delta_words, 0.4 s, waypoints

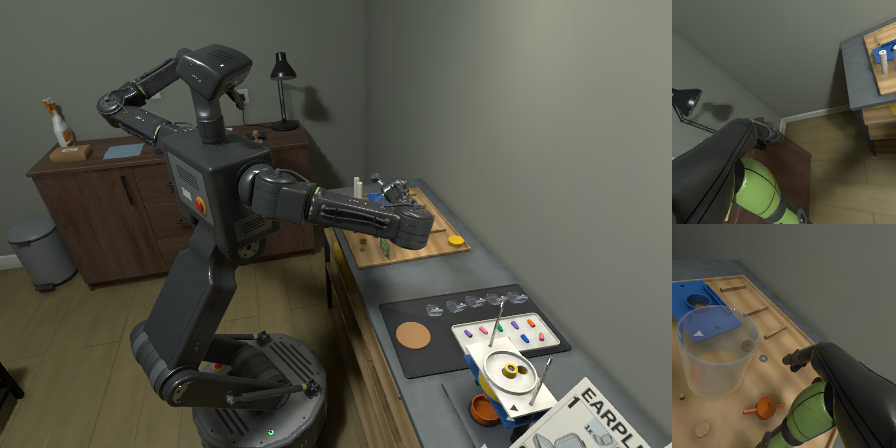R 211 734 1124, -12 98 17, 80 -1 60, 96, tips 15 -11 123, 24 104 125, 6 102 126, -10 41 66, -21 39 60. L -428 431 1477, 0 100 0, -73 0 -68, 96, tips 15 12 123, 21 -106 124, 4 -106 125, -13 -107 122, -28 -104 102. Base. Camera 815, -1 55 84, 100 3 0

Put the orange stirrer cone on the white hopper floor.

R right 0 ccw 2 close 21t500515501i500488501m500491500r500500500l500500500 L up 1 tipaway 0 B500500500
